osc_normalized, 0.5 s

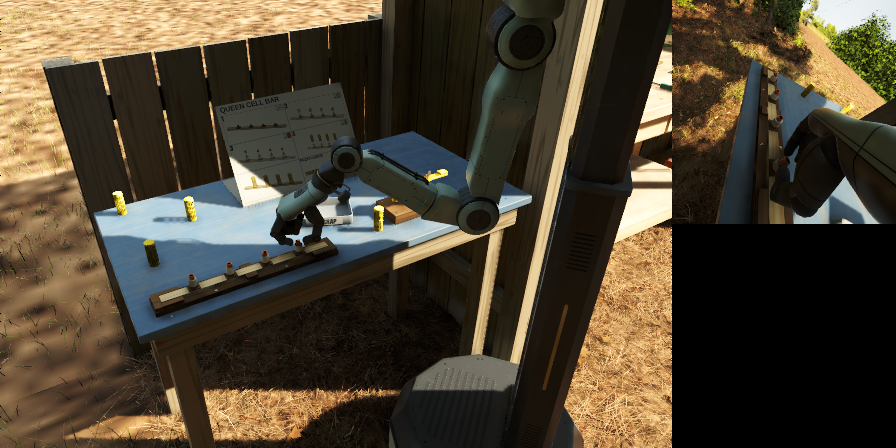R 514 188 886, 0 1 -100, 91 42 0, 9, tips 22 36 128, 23 76 130, 8 53 89, -13 48 79. Base. Camera -4 1171 1641, 33 -78 -53, -93 -38 -2

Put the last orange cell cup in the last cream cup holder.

[0.010, 0.009, 0.013, 0.125, 0.106, 0.289, 0.78, 0.000, 0.000, 0.000, 0.000, 0.006, 0.000, 0.000, 0.001, 0.008, 0.000, 0.000, 0.006, 0.000, 0.000, 0.000]
